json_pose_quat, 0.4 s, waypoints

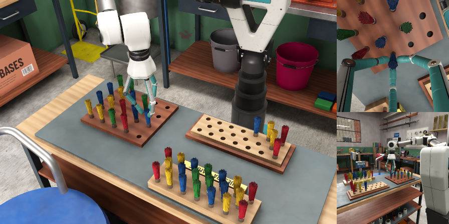R 575 -183 944, 0 0 -100, -44 90 0, 20, tips 0 -15 199, 14 8 199, -16 9 199. Base. Camera 1303 336 1659, -66 -40 -63, -47 88 -6
{"arm": {"position": [0.575, -0.183, 0.944], "rotation": [0.002, 0.226, -0.974, -0.001], "gripper": 0.020, "thumb": [0.000, -0.015, 0.199], "index": [0.014, 0.008, 0.199], "middle": [-0.016, 0.009, 0.199]}, "base": [0.000, 0.000, 0.000]}

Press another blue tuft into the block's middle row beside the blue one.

{"arm": {"position": [0.574, -0.183, 0.943], "gripper": 0.002, "thumb": [0.000, -0.007, 0.197], "index": [0.004, 0.002, 0.196], "middle": [-0.007, 0.003, 0.196]}}
